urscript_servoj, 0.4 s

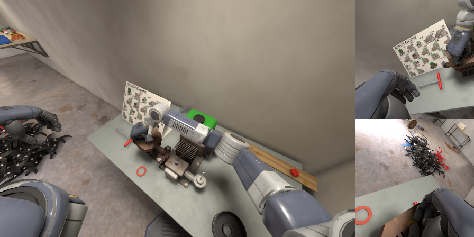R joints -13 62 -62 63 69 -65 -28, 432 221 184, 0 0 -100, -1 100 0, 0, tips 17 35 106, 19 57 107, 7 43 72, -10 40 64, -21 39 58. L joints 97 69 -32 110 91 -114 -7, 297 436 412, 0 -1 -100, -99 17 0, 35, tips 15 -22 124, 21 -72 126, 4 -72 125, -13 -73 121, -28 -74 110. Torso joints 602. Base. Head 5 47. Camera 112 9 723, 68 5 -73, 8 -100 0
servoj([-0.2260, 1.0881, -1.0866, 1.0921, 1.1982, -1.1406, -0.4817]) # right
rq_move(255) # right
set_thumb([0.017, 0.035, 0.106]) # right
set_index([0.019, 0.057, 0.107]) # right
set_middle([0.007, 0.043, 0.072]) # right
set_ring([-0.010, 0.040, 0.064]) # right
set_little([-0.021, 0.039, 0.058]) # right
servoj([1.6881, 1.2056, -0.5555, 1.9177, 1.5873, -1.9827, -0.1153]) # left
rq_move(161) # left
set_thumb([0.015, -0.022, 0.124]) # left
set_index([0.021, -0.072, 0.126]) # left
set_middle([0.004, -0.072, 0.125]) # left
set_ring([-0.013, -0.073, 0.121]) # left
set_little([-0.028, -0.074, 0.110]) # left
set_torso([0.602])
set_base([0.000, 0.000, 0.0000])
set_head([0.0803, 0.8206])

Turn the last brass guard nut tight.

servoj([-0.1990, 1.0657, -1.1304, 1.2021, 1.0134, -1.1079, -0.1341]) # right
rq_move(253) # right
set_thumb([0.018, 0.042, 0.103]) # right
set_index([0.020, 0.051, 0.105]) # right
set_middle([0.007, 0.043, 0.068]) # right
set_ring([-0.010, 0.040, 0.060]) # right
set_little([-0.020, 0.040, 0.055]) # right
servoj([1.6887, 1.2046, -0.5561, 1.9196, 1.5872, -1.9825, -0.1150]) # left
set_thumb([0.015, -0.021, 0.125]) # left
set_little([-0.029, -0.074, 0.109]) # left
set_base([0.000, 0.000, 0.0002])
